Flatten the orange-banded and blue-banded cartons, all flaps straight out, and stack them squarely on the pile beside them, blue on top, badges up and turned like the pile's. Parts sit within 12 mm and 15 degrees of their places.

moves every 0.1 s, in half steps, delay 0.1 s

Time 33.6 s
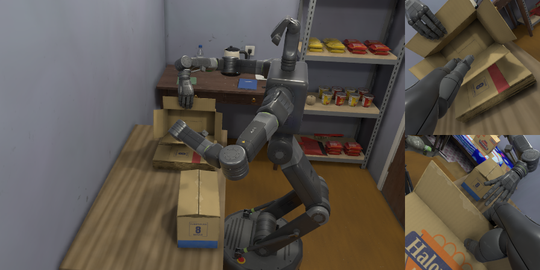C529 R486684647500600500520500402000t516541623i521553625m504549625r487546621l473549609e541648713 L487706581501598519496519402028t557397574i527357597m505350606r483355598l460377585e532660491

R500544459e488516478 Lt499499500
R501536465 Lt501500500
R503528481
R504522493 Lt499500500
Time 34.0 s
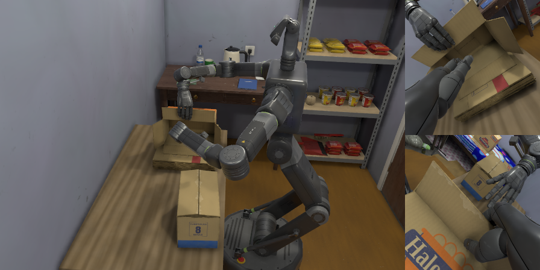C529 R486695638500600500520500402000t517540623i521553625m505549625r488546621l473549609e538652708 L487707581501598519497519402028t556396574i527357597m505350606r483355598l460377585e533660491

R503516503 Lt501500500
Lt499500500
hold
hold
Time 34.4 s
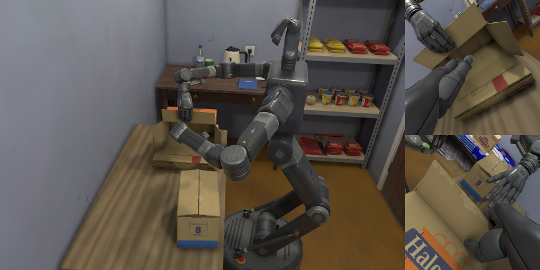C529 R486696637499600500520500402000t517540623i521553625m505549625r488546621l473549609e538653707 L487707581501598519497519402028t556396574i527357597m505350606r483355598l460377585e533660491

hold
Rt502535480m501484489r501496498
L499498504
hold
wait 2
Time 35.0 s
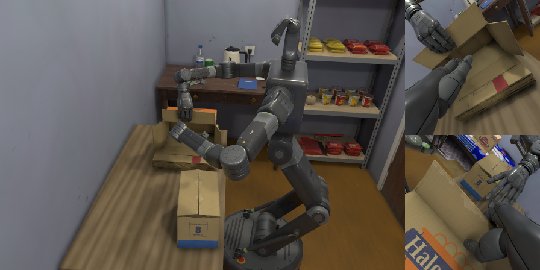C529 R486696637500600500520500402000t516540623i521553625m504548625r488546621l473549609e538653707 L487707581501598519497519402028t555396574i527357597m505350606r483355598l460377585e532660491

Le498490499
Le493474496
Rt501535481 Le490462494
Le488460495
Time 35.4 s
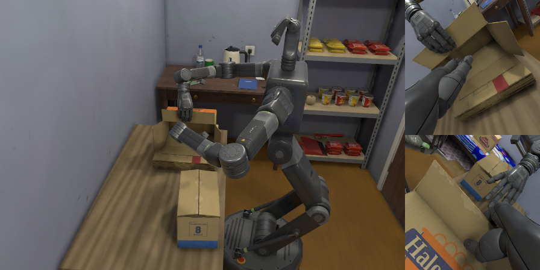C529 R486696637500600500520500402000t516540623i521553625m504548625r488546621l473549609e538653707 L487707581501598519496519402028t555396574i527357597m505350606r483355598l460377585e532658491

Le489462497
Le489464499
Le488462501
Le490464500
